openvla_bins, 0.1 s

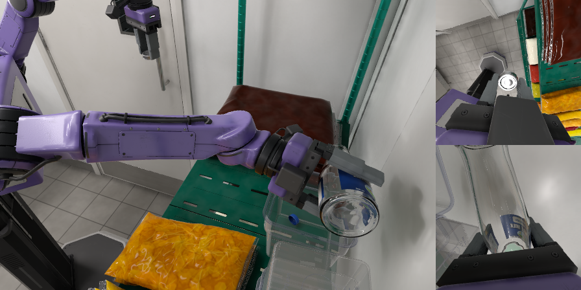R 203 79 418, 85 44 -30, 26 -83 -49, 75. L -196 -267 824, 2 74 68, 70 47 -54, 42. Camera 1649, -2 -74 -68

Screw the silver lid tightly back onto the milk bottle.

127 128 129 145 136 121 176 128 128 128 128 128 128 86
